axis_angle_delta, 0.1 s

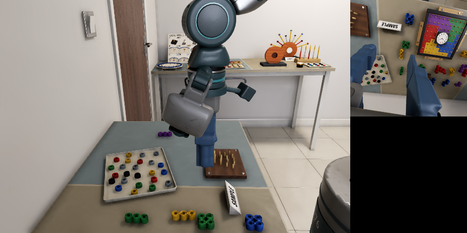R 455 130 175, -1 2 -100, 1 100 2, 71. Base. Camera 426 544 432, 19 -91 -38, -98 -19 -3

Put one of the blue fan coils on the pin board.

position: 3.5 -4.1 -1.3; rotation: 0.92 0.00 -0.40 2.4; gripper: 5.7
base: 0.0 0.0 0.0
